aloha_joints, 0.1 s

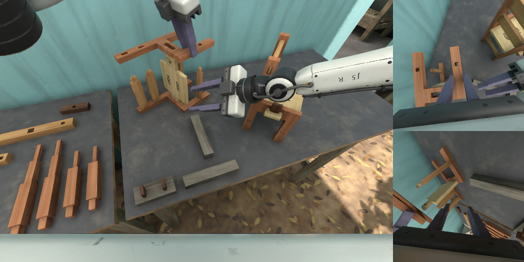R joints 106 35 -130 104 -74 -1 -46, 539 5 151, 39 75 -53, -86 9 -51, 56. L joints 105 2 -104 37 -67 78 -13, 660 21 250, 20 -22 -96, -74 -68 0, 27. Torso joints 386. Base. Head 0 54. Camera 143 0 525, 58 0 -81, 0 -100 0
[1.837, 0.026, -1.810, 0.647, -1.163, 1.354, -0.229, 0.21, 1.849, 0.608, -2.276, 1.822, -1.290, -0.017, -0.808, 0.44, 0.386, 0.000, 0.000, 0.000, 0.000, 0.948]

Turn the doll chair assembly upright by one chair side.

[1.840, 0.025, -1.811, 0.648, -1.165, 1.355, -0.228, 0.00, 1.832, 0.513, -2.376, 1.758, -1.073, -0.186, -0.755, 0.44, 0.386, 0.000, 0.000, 0.000, -0.001, 0.947]
